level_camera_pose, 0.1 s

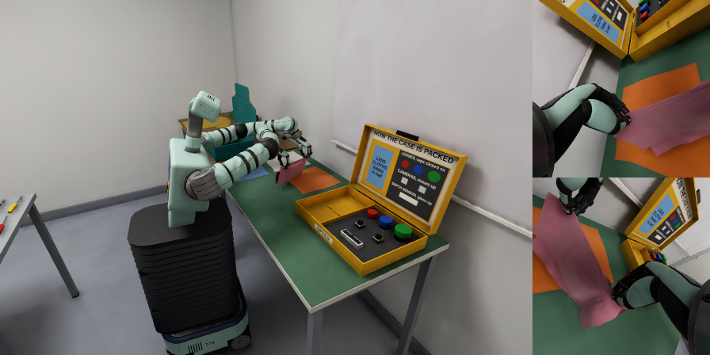R 64 629 1332, 0 100 -1, 89 0 -45, 0, tips 13 38 103, 18 50 105, 4 51 105. L 192 628 1450, 1 100 1, -89 1 45, 0, tips 14 -36 102, 18 -48 104, 3 -48 104. Base. Camera 1556, -2 46 89, 100 4 0
R516657583500600499589500455000t500500500i500500500m500500500 L548657613501600501411501545000t500500500i500500500m500500500 B500500500

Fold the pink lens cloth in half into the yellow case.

Rt500505498i500494498m500499500 L548657612501600501411501545000t500498499i500501499m500501499 B514468440
